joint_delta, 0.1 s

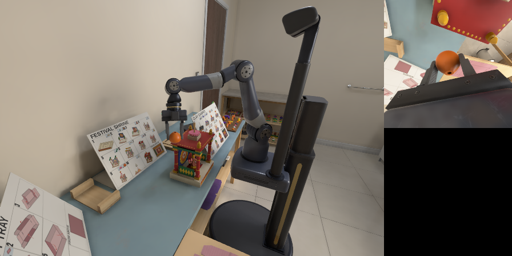R joints -40 32 65 20 81 90, 395 386 276, -20 29 -94, -80 -60 -2, 51. Torso joints 477. Base. Camera 32 1024 632, 37 -84 -39, -91 -41 3

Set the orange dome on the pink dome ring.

R535457520496558426490 B500500500
